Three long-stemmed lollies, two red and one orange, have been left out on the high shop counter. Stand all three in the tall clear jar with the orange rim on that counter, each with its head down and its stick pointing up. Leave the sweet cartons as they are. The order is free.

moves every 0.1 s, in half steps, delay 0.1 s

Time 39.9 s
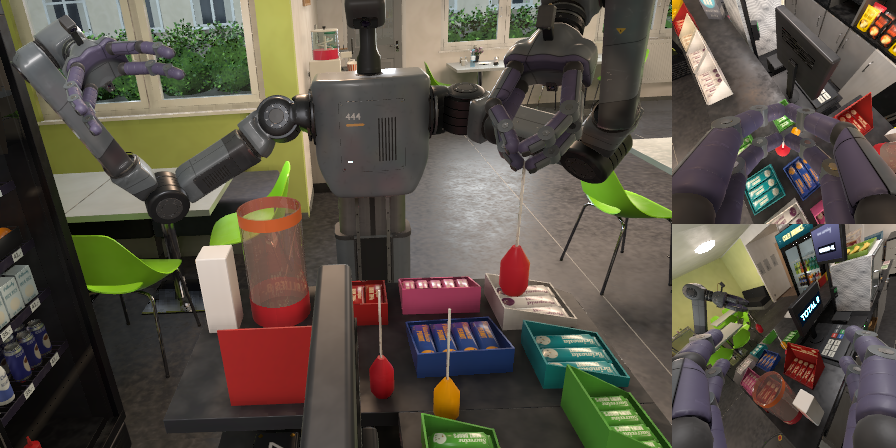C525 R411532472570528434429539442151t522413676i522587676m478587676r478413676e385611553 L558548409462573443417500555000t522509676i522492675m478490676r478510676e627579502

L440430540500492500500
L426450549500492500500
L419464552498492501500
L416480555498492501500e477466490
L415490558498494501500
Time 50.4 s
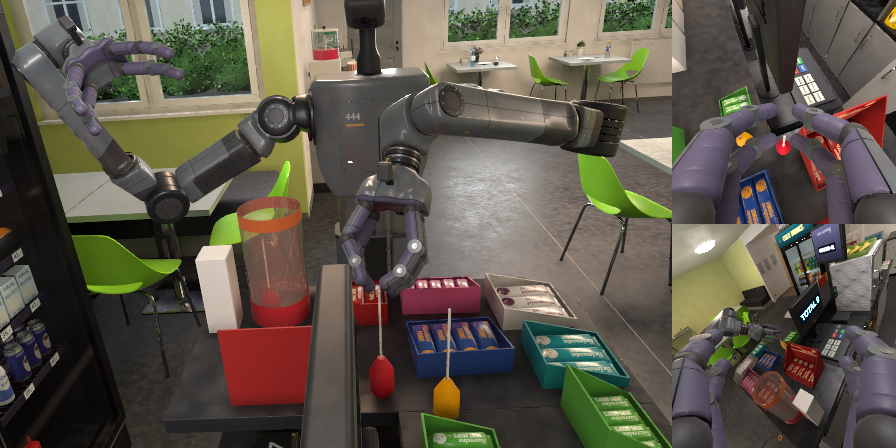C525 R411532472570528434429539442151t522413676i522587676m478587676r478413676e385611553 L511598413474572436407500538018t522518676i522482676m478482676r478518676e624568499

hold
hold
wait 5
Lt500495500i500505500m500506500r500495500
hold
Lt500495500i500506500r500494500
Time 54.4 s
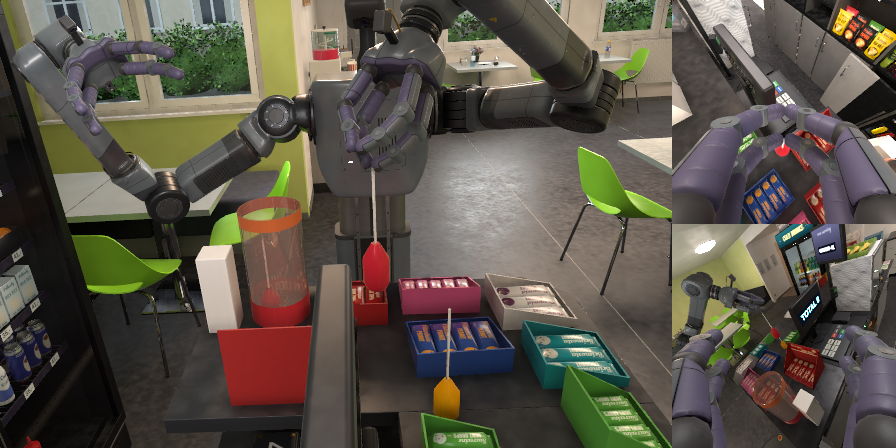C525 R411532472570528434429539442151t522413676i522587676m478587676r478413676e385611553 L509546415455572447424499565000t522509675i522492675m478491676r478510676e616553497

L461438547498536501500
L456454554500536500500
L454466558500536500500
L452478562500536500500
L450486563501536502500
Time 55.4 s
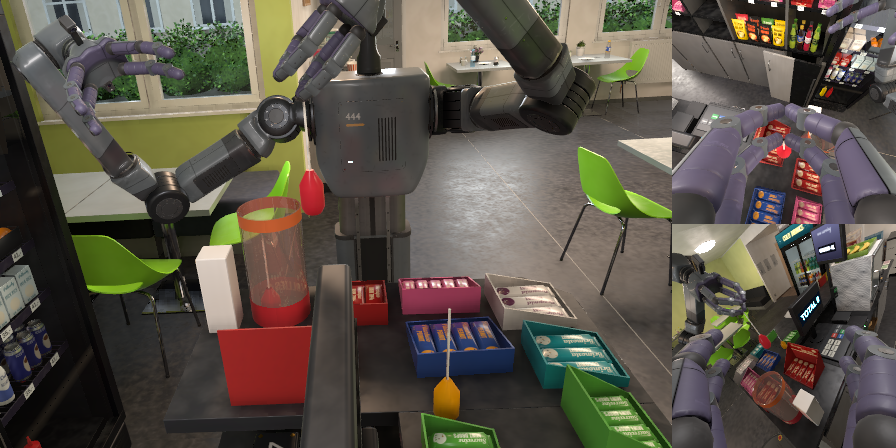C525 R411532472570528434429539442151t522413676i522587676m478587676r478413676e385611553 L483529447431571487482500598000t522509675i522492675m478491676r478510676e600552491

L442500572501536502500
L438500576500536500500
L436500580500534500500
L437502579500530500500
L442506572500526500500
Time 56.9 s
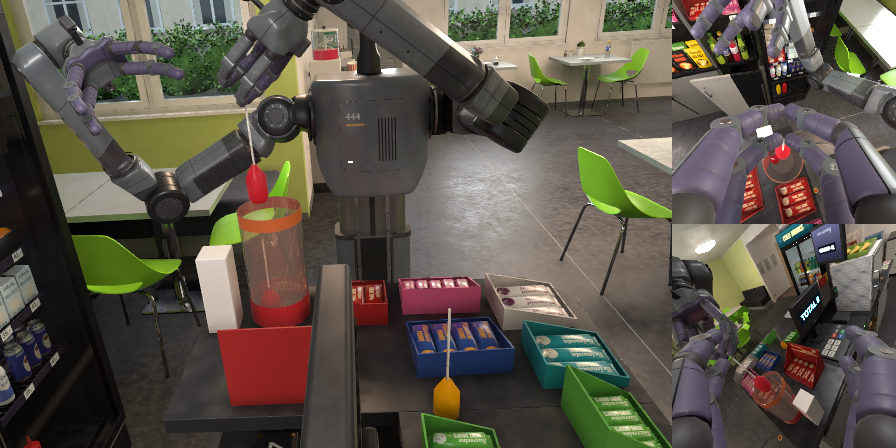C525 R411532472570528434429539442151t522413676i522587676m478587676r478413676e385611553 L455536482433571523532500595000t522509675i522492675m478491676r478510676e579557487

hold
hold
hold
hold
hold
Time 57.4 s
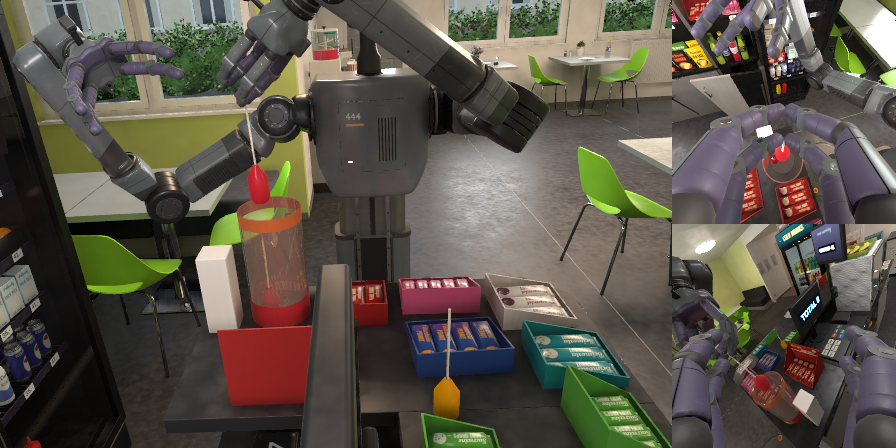C525 R411532472570528434429539442151t522413676i522587676m478587676r478413676e385611553 L455536482433571523532500595000t522509675i522492675m478491676r478510676e579557487

hold
hold
L501514502
L498532501499500498500
L496554501
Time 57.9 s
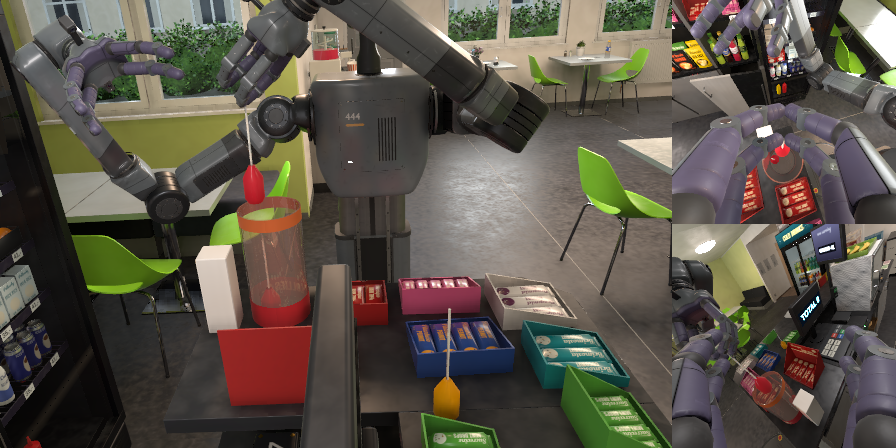C525 R411532472570528434429539442151t522413676i522587676m478587676r478413676e385611553 L455537482433571523532500595000t522509675i522492675m478491676r478510676e580558486

L493570503499500496500
L488586504498500491500
L484590505497500490500
L482596507496500488500
L485596507496500488500
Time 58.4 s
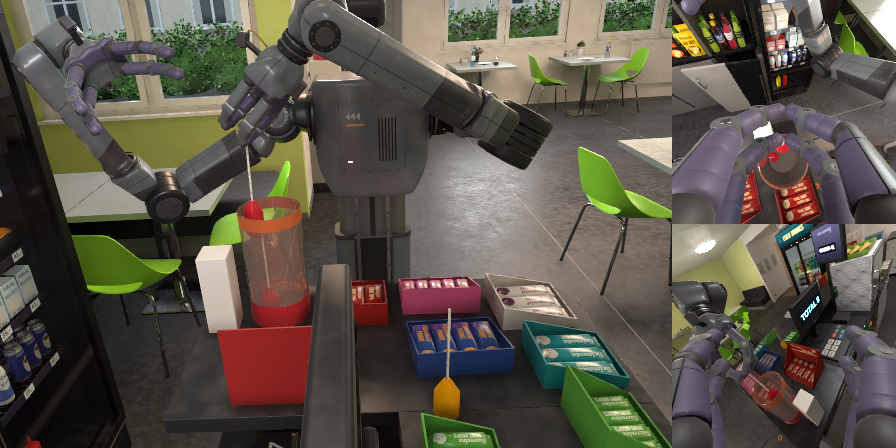C525 R411532472570528434429539442151t522413676i522587676m478587676r478413676e385611553 L453557483437575521532500595000t522509675i522492675m478491676r478510676e581566486

L491594505497500490500
L496592501498500491500
L500584500
L503574500499500498500
L501562502
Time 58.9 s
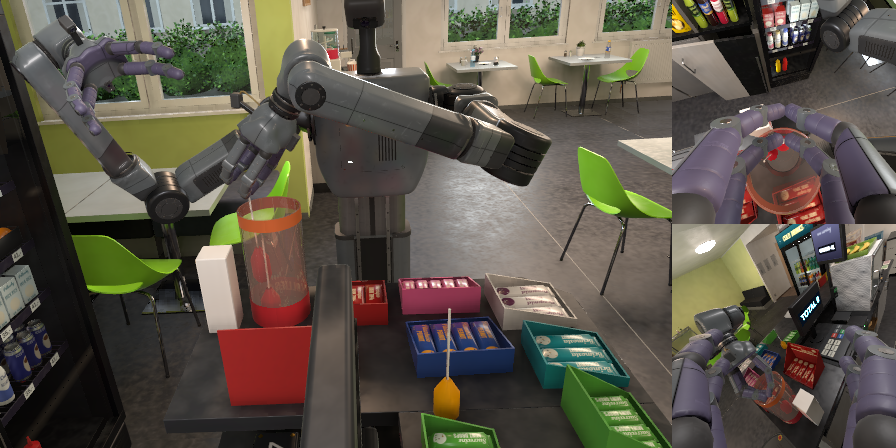C525 R411532472570528434429539442151t522413676i522587676m478587676r478413676e385611553 L450583484443580519532500595000t522509675i522492675m478491676r478510676e583575486

L501550502
L501534502
L500522500
L500512500
hold
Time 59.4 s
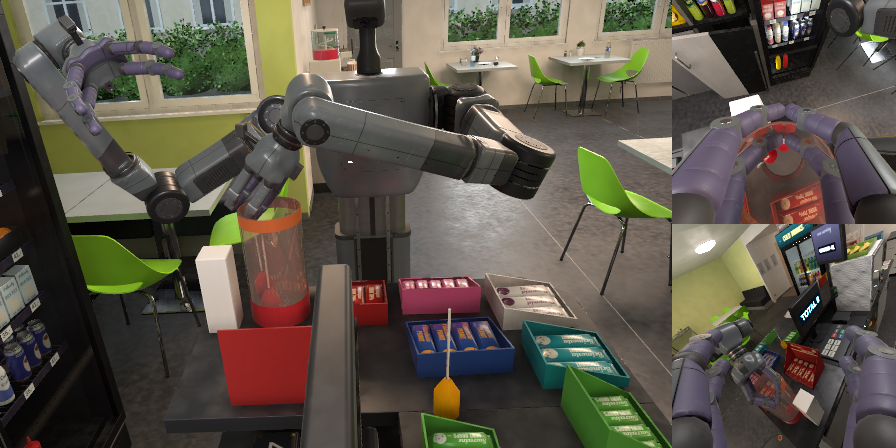C525 R411532472570528434429539442151t522413676i522587676m478587676r478413676e385611553 L450595484443580519532500595000t522509675i522492675m478491676r478510676e585581487

hold
hold
hold
hold
hold
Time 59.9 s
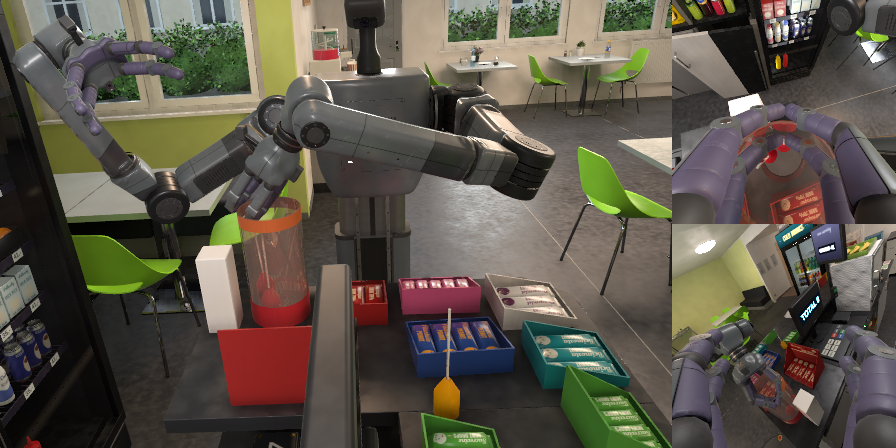C525 R411532472570528434429539442151t522413676i522587676m478587676r478413676e385611553 L450596484444580519532500595000t522509675i522492675m478491676r478510676e585581487

hold
hold
hold
hold
Lr500495498
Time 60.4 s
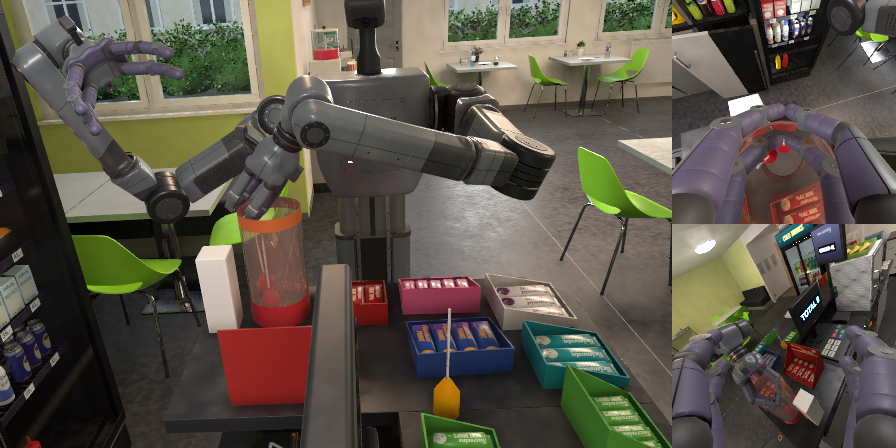C525 R411532472570528434429539442151t522413676i522587676m478587676r478413676e385611553 L450596484444580519532500595000t522509675i522492675m478491676r478510676e585581487

Lt500499500i500501500m500503499r500497499
Lt500502500i500497500m500499499r500500499
Lt500504501i500495501m500497500r500503500
Li500495501m500497500r500503500
Lm500497500r500503500
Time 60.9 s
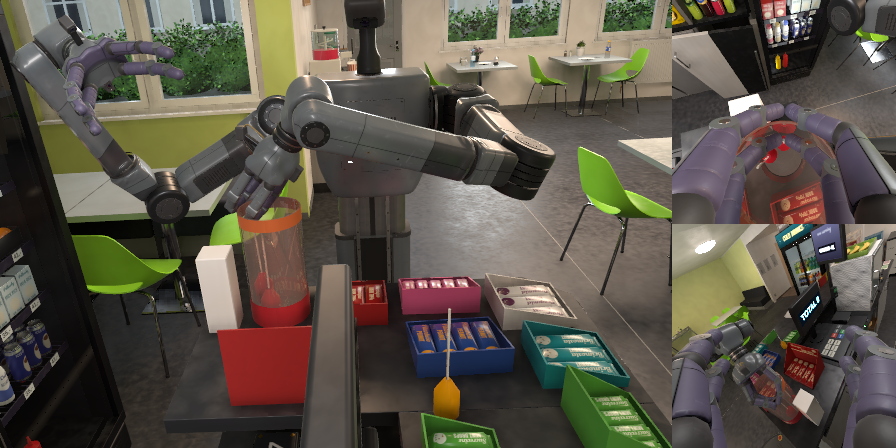C525 R411532472570528434429539442151t522413676i522587676m478587676r478413676e385611553 L450596484444580519532500595001t522511675i522490675m478489676r478511676e585581487

Li500498500
L500488500m500499500
L502470499
L502448499
L503432497
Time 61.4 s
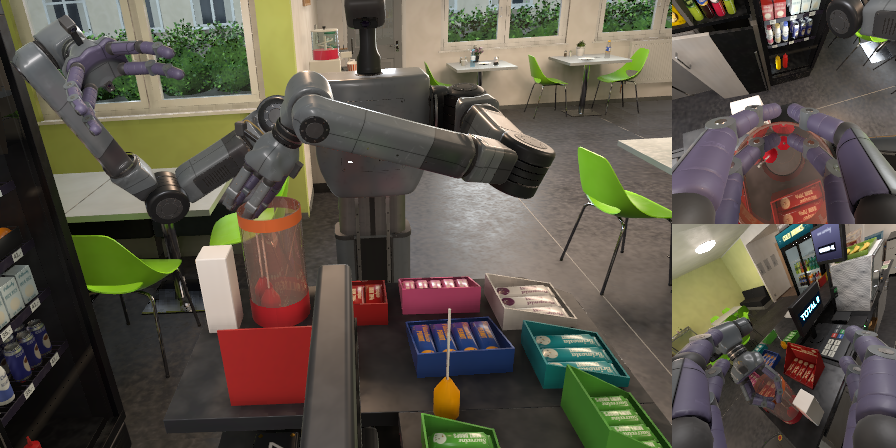C525 R411532472570528434429539442151t522413676i522587676m478587676r478413676e385611553 L450593484444580519532500595007t522513676i522487676m478487676r478514676e585580486

L520426487500492500500r500499500
L541432467498482501500
L564454449500476503500
L578482437500472503500
L583500434498468504500
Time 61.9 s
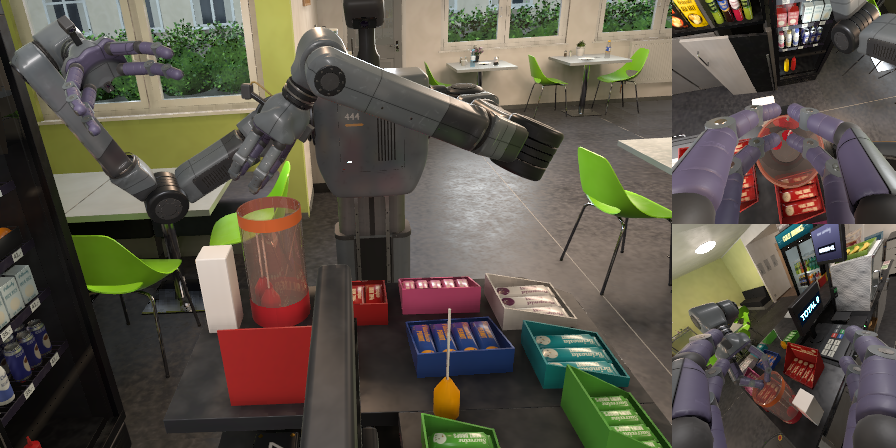C525 R411532472570527434429539442151t522413676i522587676m478587676r478413676e385611553 L458576477441580512521501598007t522513676i522487676m478486676r478513676e590572486

L581504435498466504500
L576506439500466503500
L570504441500466503500
L569504442498466501500
L569504445497466503500
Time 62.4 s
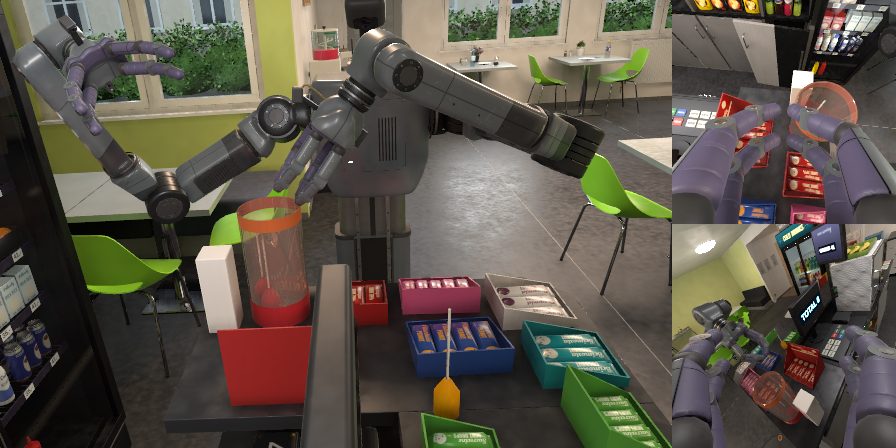C525 R411532472570527434429539442151t522413676i522587676m478587676r478413676e385611553 L480577459438578492489502599007t522513676i522487676m478486676r478513676e611574492

L569504445498464504500
L567504446500464503500
L567504446500466503500
L565504447497466503500
L567506446497464503500
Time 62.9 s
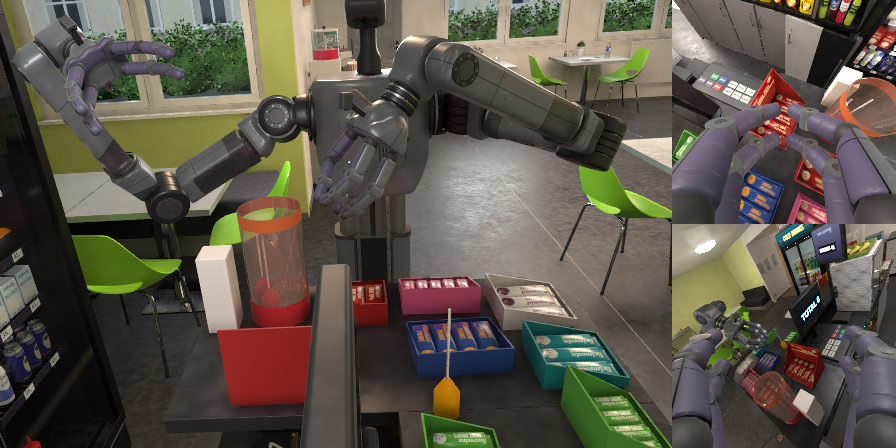C525 R412532472570528434429539442151t522413676i522587676m478587676r478413676e385611553 L498578443441576471457502590007t522513676i522487676m478486676r478513676e625574500

L570504444500464503500e536490525
L573504441500464503500e533488525
L575504440498464504500
L576506439497466503500
L578508437498468501500
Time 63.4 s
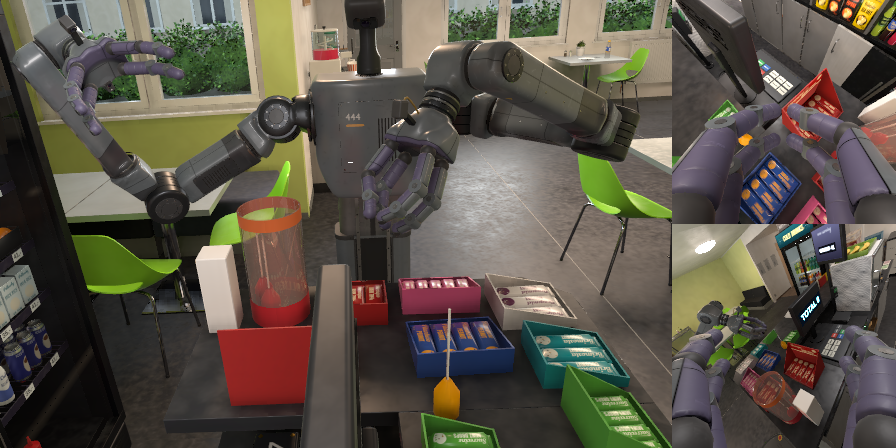C525 R411532472570528434429539442151t522413676i522587676m478587676r478413676e385611553 L518579426452573451429501571007t522513676i522487676m478486676r478513676e635573507

L575512437498470501500
L568518441498474501500
L551526451498482501500
L534532462498486501500
L515532477
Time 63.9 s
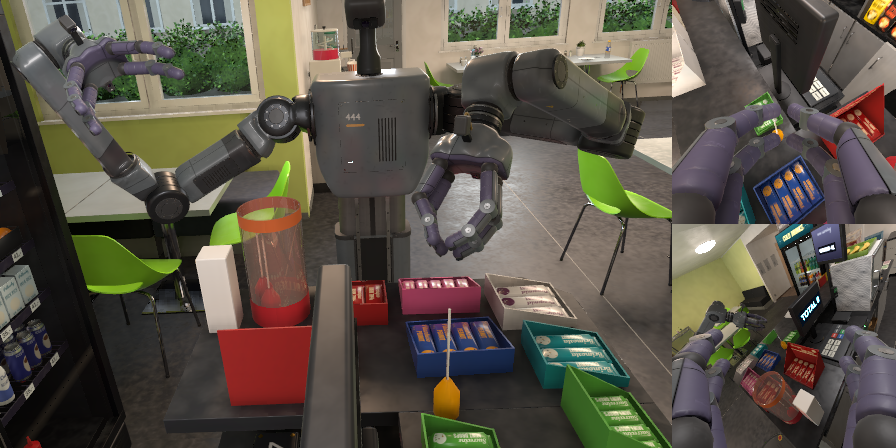C525 R411532472570528434429539442151t522413676i522587676m478587676r478413676e385611553 L537583410465572440414500551007t522513676i522487676m478486676r478513676e639573511

L502526490
L497514497500498500500
L498504501
L498500501500500500500
hold
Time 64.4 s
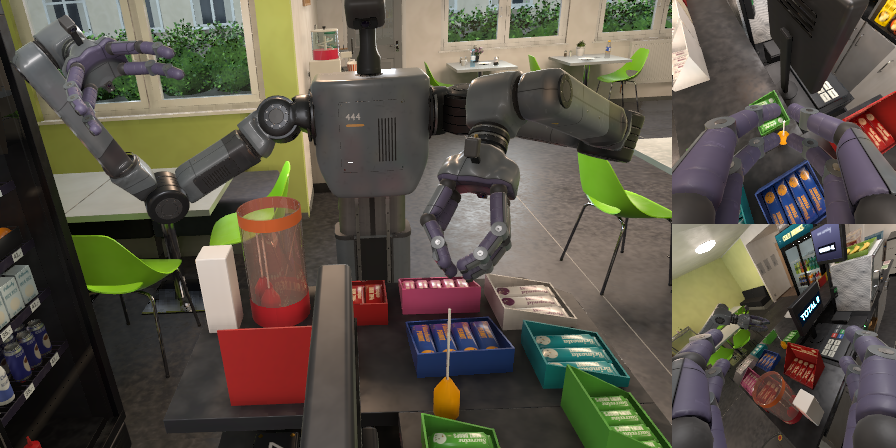C525 R411532472570528434429539442151t522413676i522587676m478587676r478413676e385611553 L539589407467572439412500547007t522513676i522487676m478486676r478513676e639575511

Lt500504500i500497500m500497500r500504500
L498506494t500506500i500495500m500495500r500506500
L493514488
L488526479
L483532473
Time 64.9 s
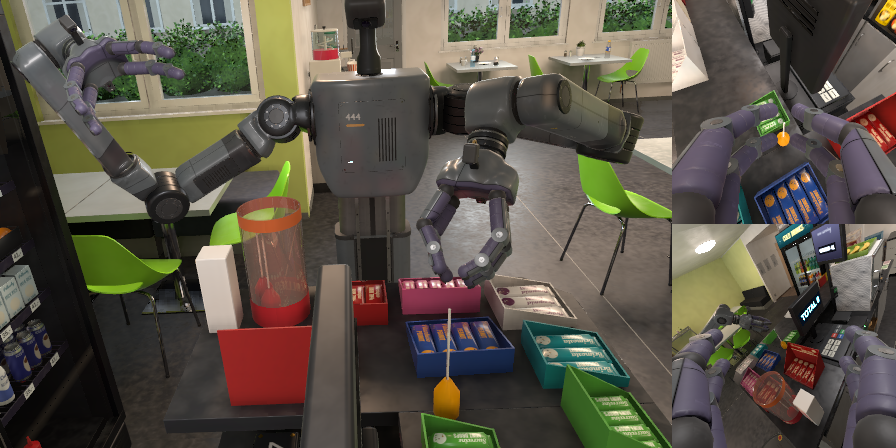C525 R411532472570528434429539442151t522413676i522587676m478587676r478413676e385611553 L538591405467572439412500548017t522518676i522482676m478482676r478518676e638576510

L483532473
L487526477
L490518485
L495512491
L499506496
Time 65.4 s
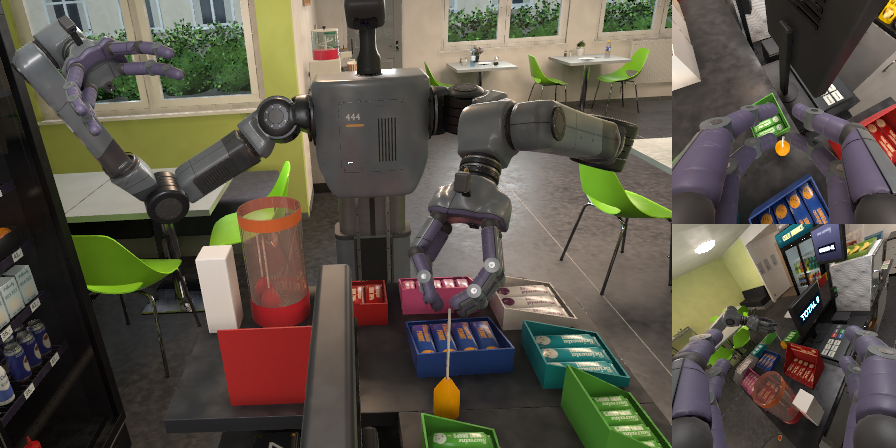C525 R411532472570528434429539442151t522413676i522587676m478587676r478413676e385611553 L534598399467572439412500548018t522519676i522482676m478482676r478519676e634578507

L499502498
hold
L500500500
Lt500496500i500503500m500503500r500497500
Lt500495500i500505500m500505500r500496500
Lt500495500r500496500
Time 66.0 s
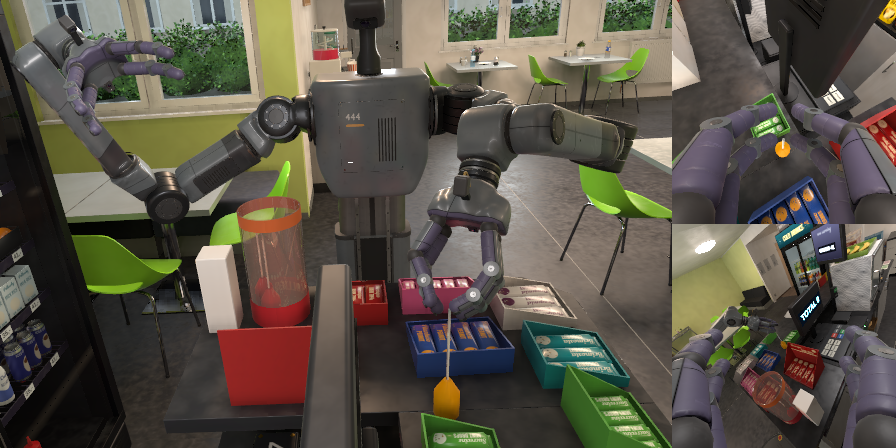C525 R411532472570528434429539442151t522413676i522587676m478587676r478413676e385611553 L534599398467572439412500548015t522517676i522483676m478483676r478518676e634579506

Lt500495500i500505500m500505500r500495500
Lt500495500i500505500m500505500r500495500
Lt500495500i500505500m500505500r500495500
Lt500495500i500505500m500505500r500495500
Lt500496500i500505500m500505500r500495500
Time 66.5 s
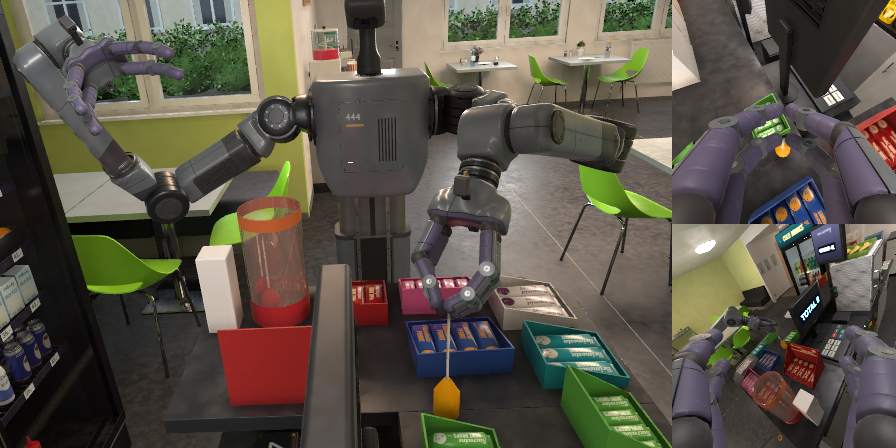C525 R411532472570528434429539442151t522413676i522587676m478587676r478413676e385611553 L534599398467572439412500548000t522509676i522490676m478490676r478511676e634579506

Lt500498499i500503498m500504498r500497498
Lt500498498i500504497m500505497r500496497
hold
Lm500504498r500496498
hold
hold
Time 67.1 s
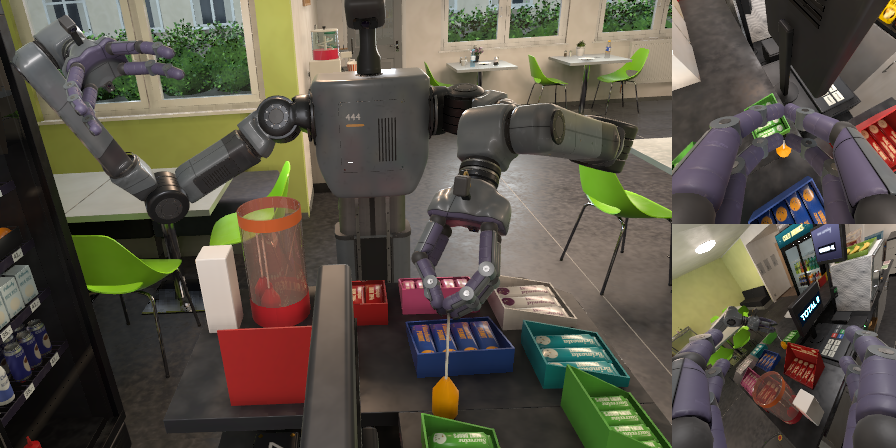C525 R411532472570528434429539442151t522413676i522587676m478587676r478413676e385611553 L534599398467572439412500548000t522508675i522492675m478491676r478511675e634579506

hold
hold
hold
hold
L501484502
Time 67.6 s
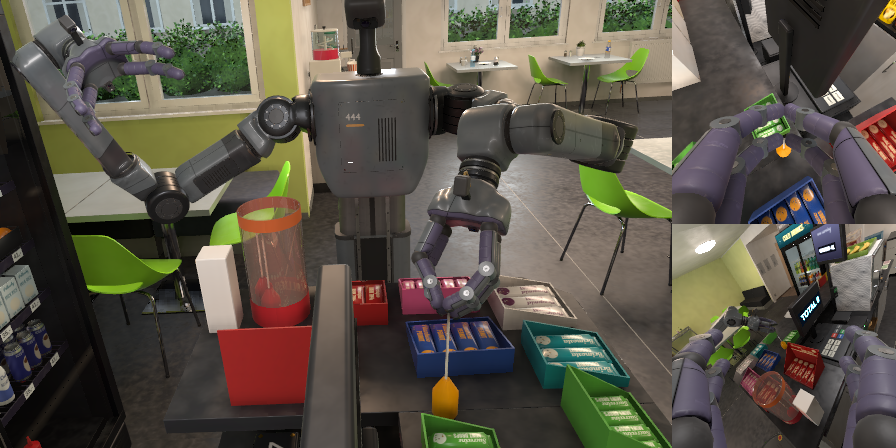C525 R411532472570528434429539442151t522413676i522587676m478587676r478413676e385611553 L534599398467572439412500548000t522508675i522492675m478491676r478511675e634579506

L501464502
L500438500
L498420501
L498404501
L500398500
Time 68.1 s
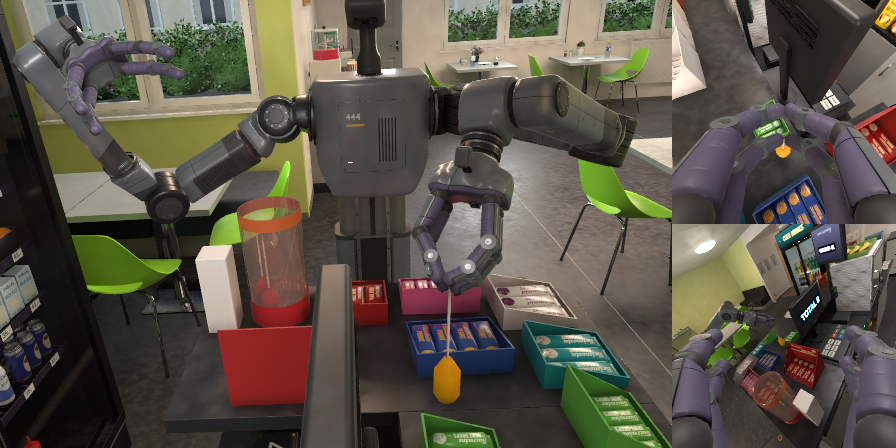C525 R411532472570528434429539442151t522413676i522587676m478587676r478413676e385611553 L534587398466571439412500548000t522508675i522492675m478491676r478511675e632574505

L500394500500504500500
L501396502500506500500
L498396504500508500500
L495398507502510499500
L487400516502510499500
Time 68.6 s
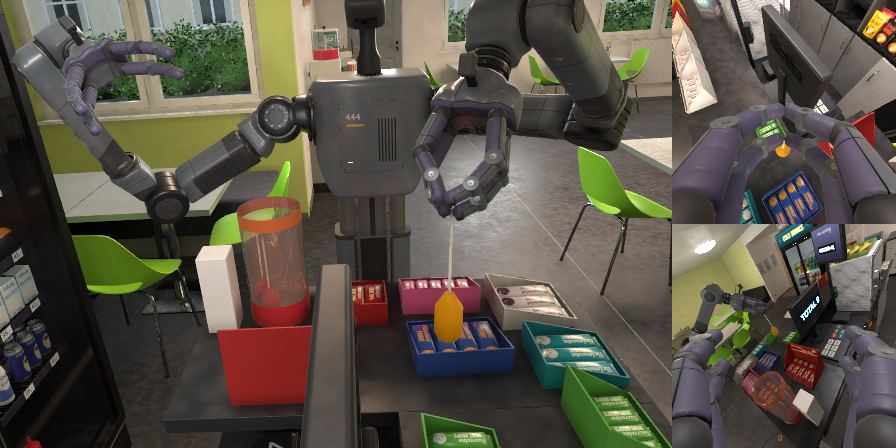C525 R411532472570528434429539442151t522413676i522587676m478587676r478413676e385611553 L534558398464572440414500551000t522508675i522492675m478491676r478511675e626563501

L476404527499512498500
L461416541499514498500
L453430553500514500500
L445448565500514500500
L440464572500514500500
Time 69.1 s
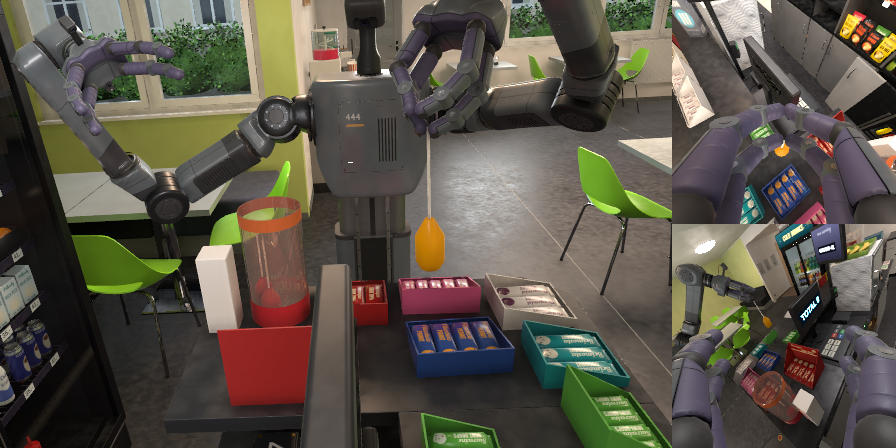C525 R411532472570528434429539442151t522413676i522587676m478587676r478413676e385611553 L526534407458572446421500561000t522508675i522492675m478491676r478511675e617552498

L435480575502514499500
L432490575502516499500
L431496576502516499500
L433500577502516499500
L432500578500516500500
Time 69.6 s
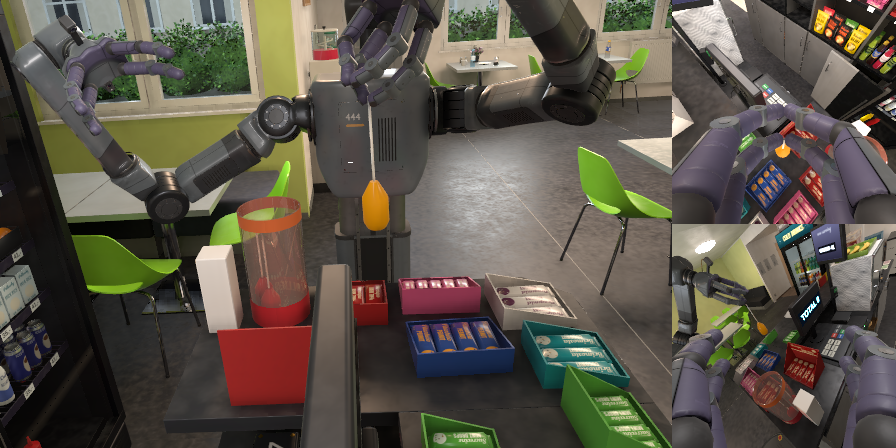C525 R411532472570528434429539442151t522413676i522587676m478587676r478413676e385611553 L507529428451573452430501572000t522508675i522492675m478491676r478511675e612548496

L433500577501516502500
L433500577503516500500
L433500577502514499500
L432500578502514499500
L432500578502514499500
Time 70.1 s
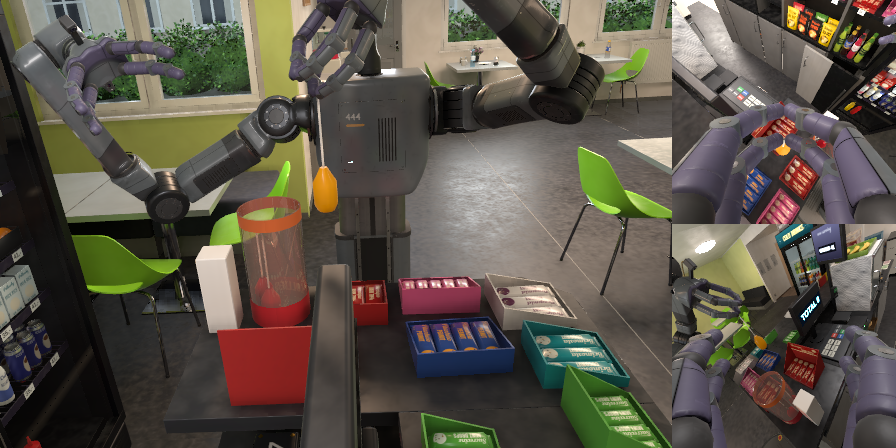C525 R411532472570528434429539442151t522413676i522587676m478587676r478413676e385611553 L489529449446574460441500581000t522508675i522492675m478491676r478511675e605547494

L432498578500512500500
L432500578501512502500
L436504574503510500500
L443508566502510499500
L456516554500508500500i500503499
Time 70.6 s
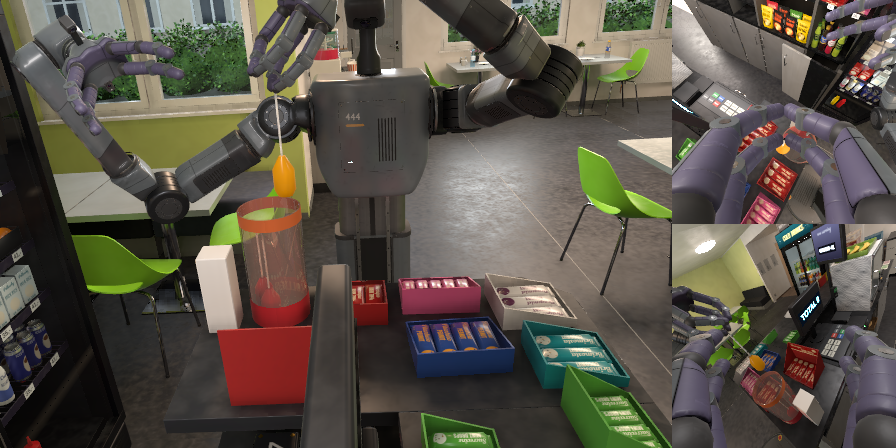C525 R411532472570528434429539442151t522413676i522587676m478587676r478413676e385611553 L470530470442574467450500587000t522508675i522492675m478491676r478511675e594543492

L469526538
L485528520
L497524505
L503514500
L503504500500502500500
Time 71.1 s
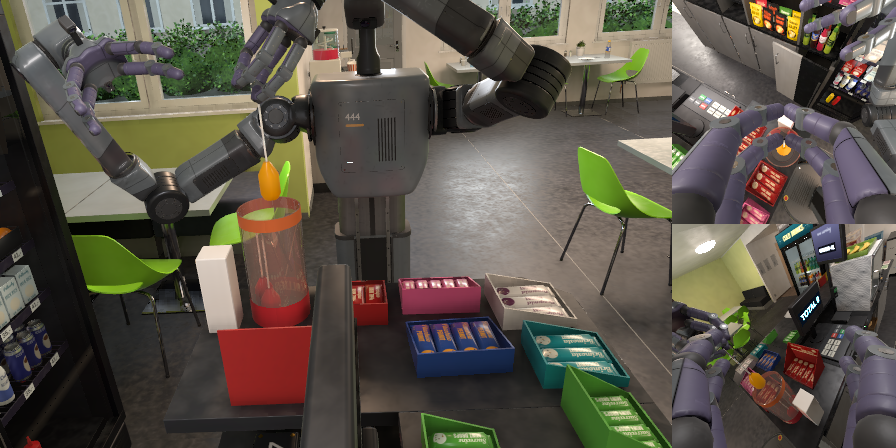C525 R411532472570528434429539442151t522413676i522587676m478587676r478413676e385611553 L462536479441574469453500588000t522508675i522491675m478491676r478511675e590543491

hold
hold
hold
hold
hold
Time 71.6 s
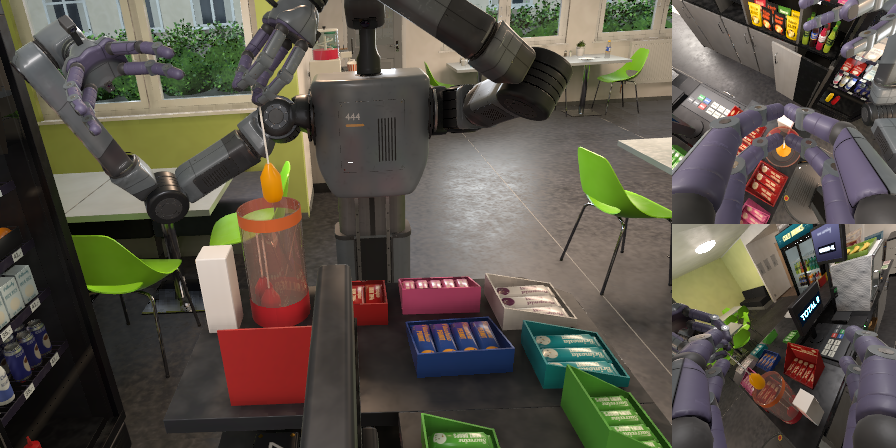C525 R411532472570528434429539442151t522413676i522587676m478587676r478413676e385611553 L462536479441574469454500589000t522508675i522491675m478491676r478511675e590544491

hold
hold
hold
hold
hold
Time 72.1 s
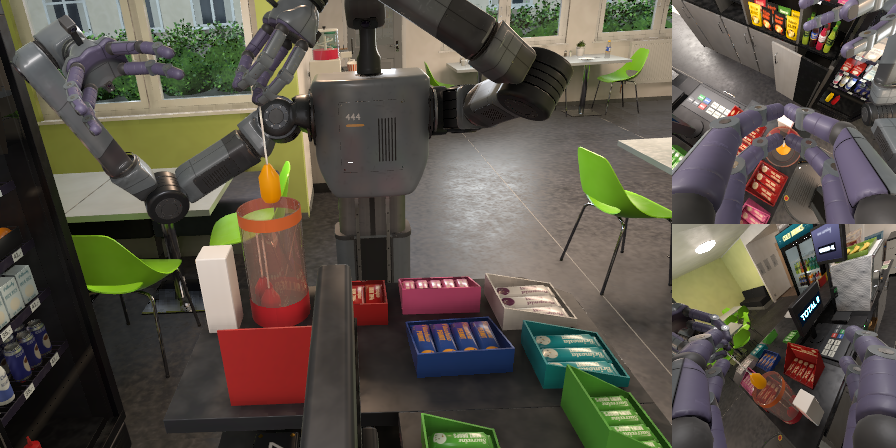C525 R411532472570528434429539442151t522413676i522587676m478587676r478413676e385611553 L462536479441574469454500589000t522508675i522491675m478491676r478511675e590544491

hold
L502514499
L502532499
L499554498503500497500
L496570498504500492500
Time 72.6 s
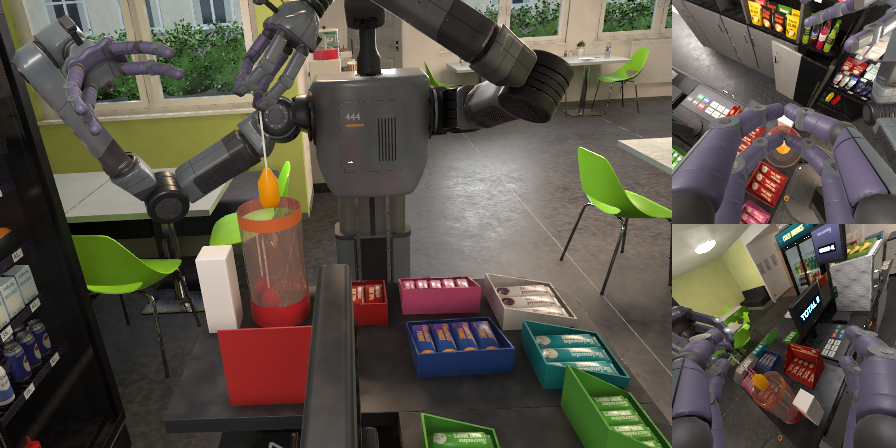C525 R411532472570528434429539442151t522413676i522587676m478587676r478413676e385611553 L462540479441574469454500589000t522508675i522491675m478491676r478511675e591546490

L491584495507500487500
L488594494509500482500
L488596494509500480500
L489596493511500478500
L492594496511500481500
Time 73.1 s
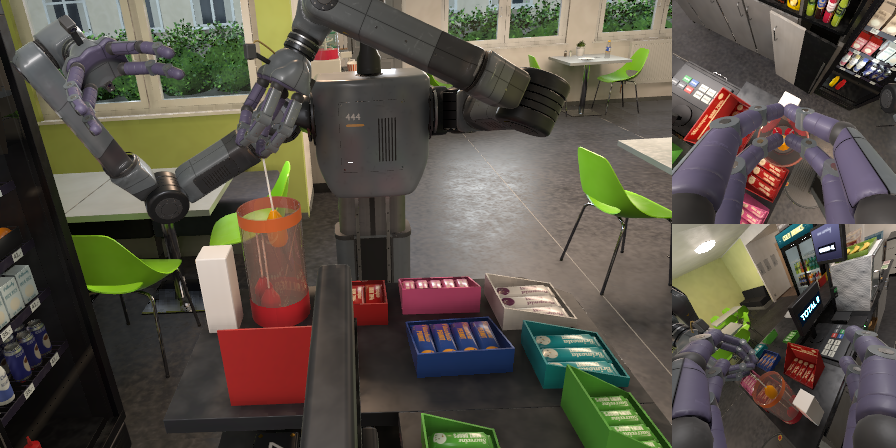C525 R411532472570528434429539442151t522413676i522587676m478587676r478413676e385611553 L460563478451583475454500589000t522508675i522491675m478491676r478511675e589552488

L496592498509500485500
L500584500504500492500
L500574500502500496500
L503560500
L501548502
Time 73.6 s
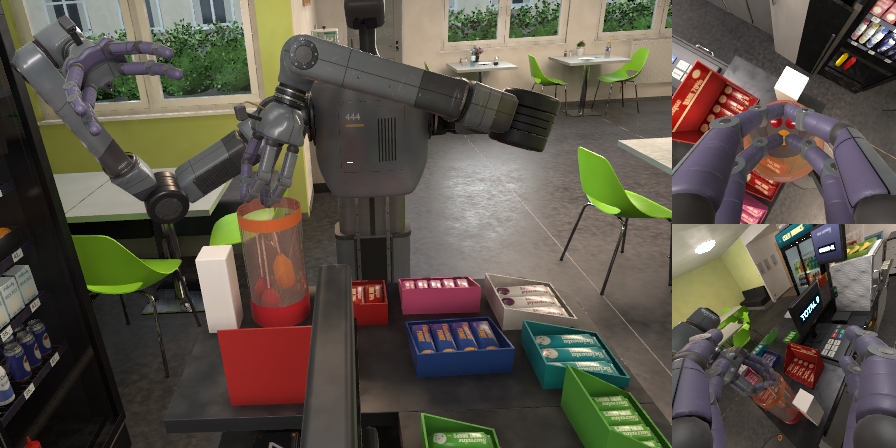C525 R411532472570528434429539442151t522413676i522587676m478587676r478413676e385611553 L459588477461590480454500589000t522508675i522491675m478491676r478511675e586560487

L501536502
L500522500
L500510500
hold
L501500502
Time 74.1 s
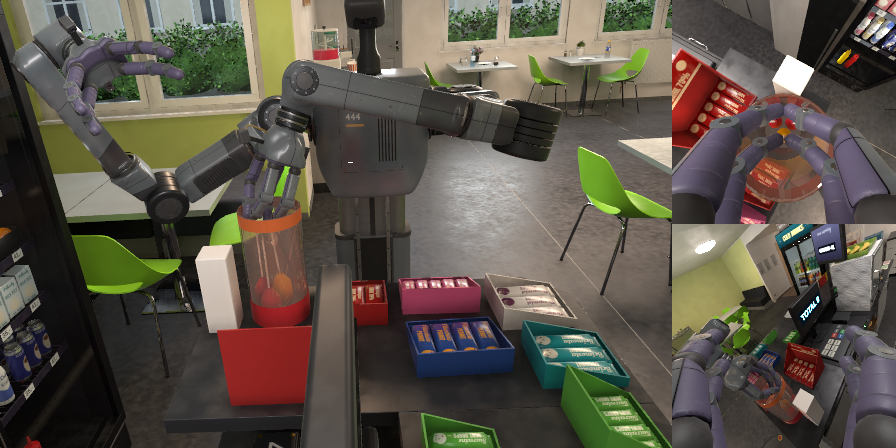C525 R411532472570528434429539442151t522413676i522587676m478587676r478413676e385611553 L459596477461590480454500589000t522508675i522491675m478491676r478511675e587564486

hold
hold
hold
hold
hold
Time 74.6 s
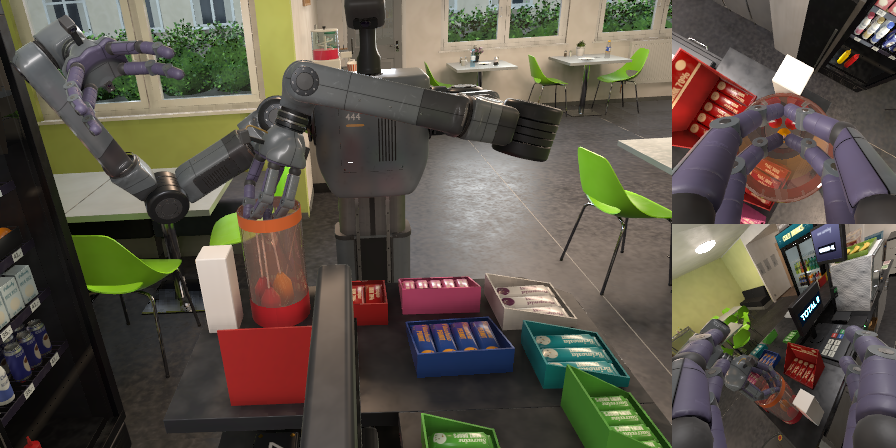C525 R411532472570528434429539442151t522413676i522587676m478587676r478413676e385611553 L459596478461590480454500589000t522508675i522491675m478491676r478511675e587564486

Lt500499500i500503499m500503499
Lt500502500i500499500m500500499r500499500
Lt500505500i500496500m500497500r500502500
Lt500505500m500496500r500503500
hold
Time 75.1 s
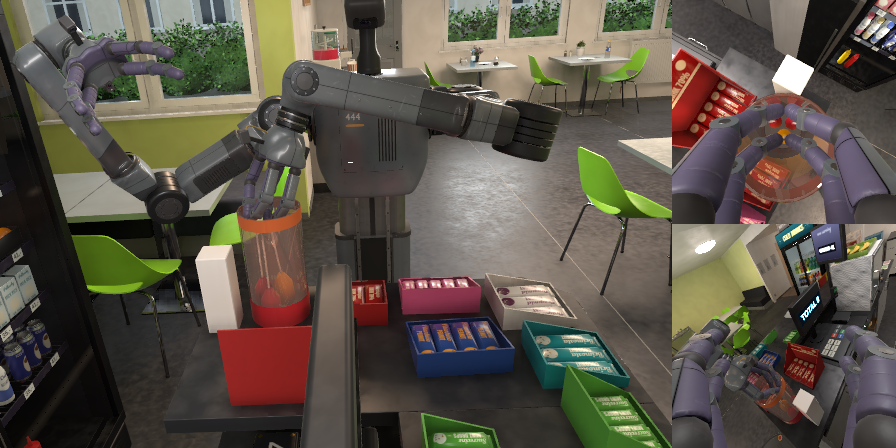C525 R411532472570528434429539442151t522413676i522587676m478587676r478413676e385611553 L459596478461590480454500589000t522510675i522490675m478490676r478511676e587564486

hold
L502490499
L502476499
L501456502
L501442502
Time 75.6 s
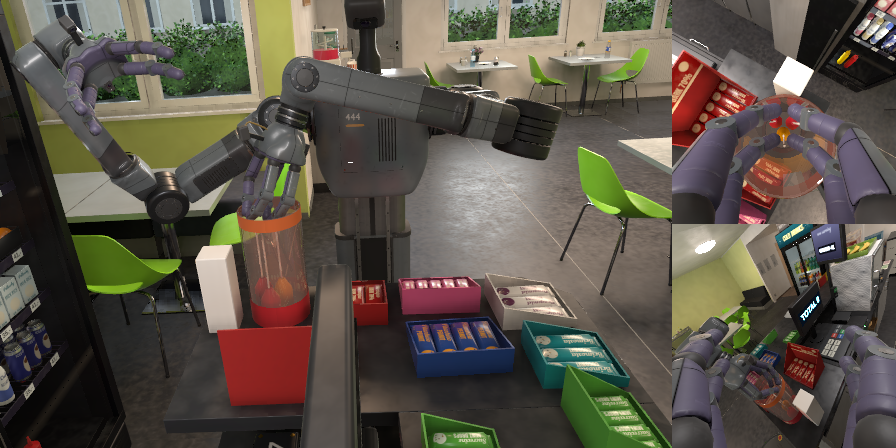C525 R411532472570528434429539442151t522413676i522587676m478587676r478413676e385611553 L459594477461590480454500589007t522513676i522488675m478487676r478514676e587562486

L500442500
L500456500
L498474501
L500490500
hold
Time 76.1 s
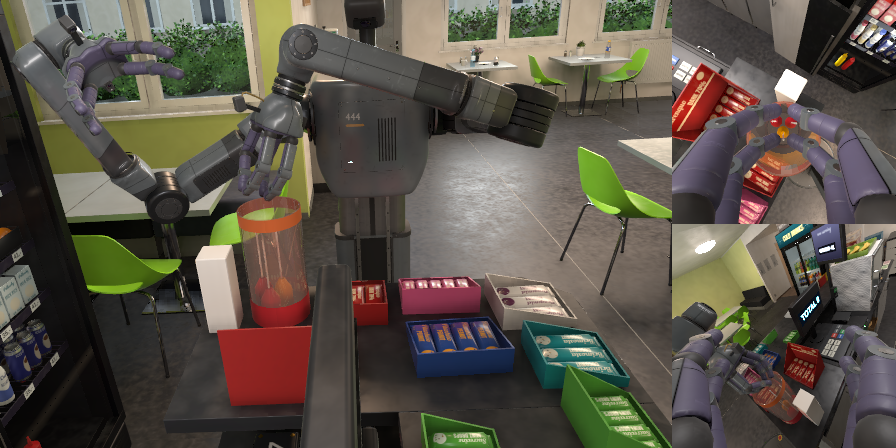C525 R411532472570528434429539442151t522413676i522587676m478587676r478413676e385611553 L459581478461590480454500589007t522513676i522488675m478487676r478514676e585557487

hold
hold
hold
L509488505497500503500t500506500i500494500m500494500r500505500
L519474511495500507500t500514500i500485500m500486500r500514500
L534456516493500513500t500520500i500479500m500480500r500520500
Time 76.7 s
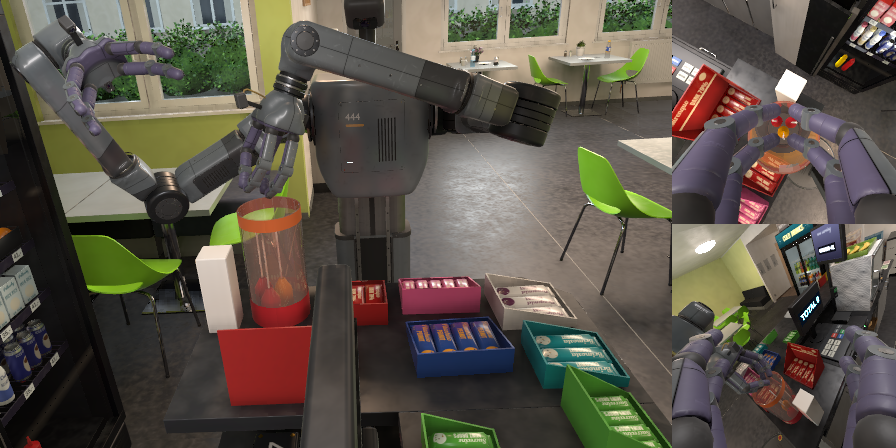C525 R411532472570528434429539442151t522413676i522587676m478587676r478413676e385611553 L460580478460589479454500589013t522517676i522485675m478484676r478516675e586556487

L546444522492500519500
L551438526490500523500
L548440525488500523500
L540448521489500519500
L532458518493500513500
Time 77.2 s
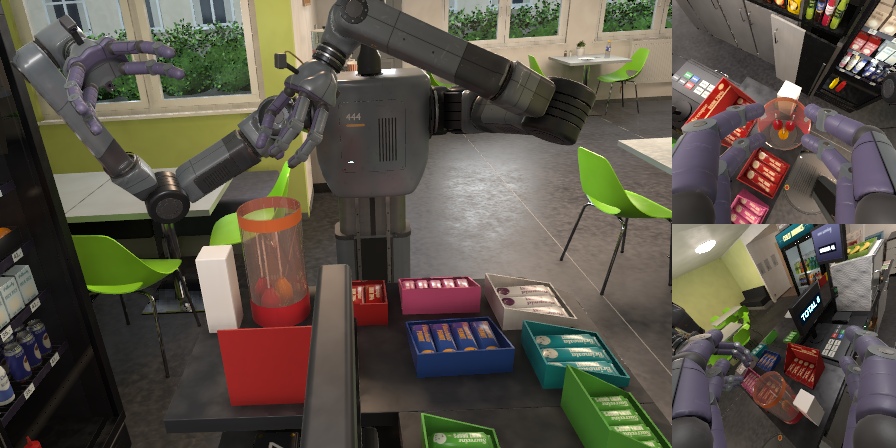C525 R412532472570528434429539442151t522413676i522587676m478587676r478413676e385611553 L471564484444578470454500589049t522534676i522466675m478466676r478534676e602557490

L522468511496500508500
L513478507498500504500
L507490505
hold
hold
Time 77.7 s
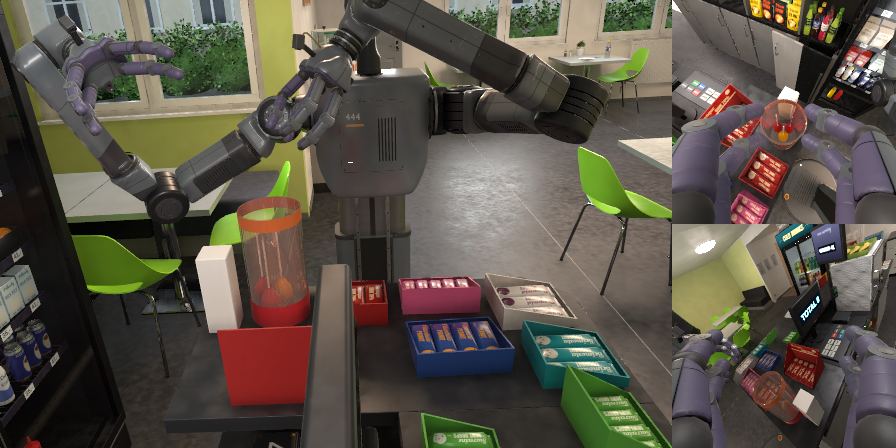C525 R411532472570528434429539442151t522413676i522587676m478587676r478413676e385611553 L476558486440573468454500589050t522535676i522466675m478466676r478534676e609557493

hold
hold
hold
hold
hold
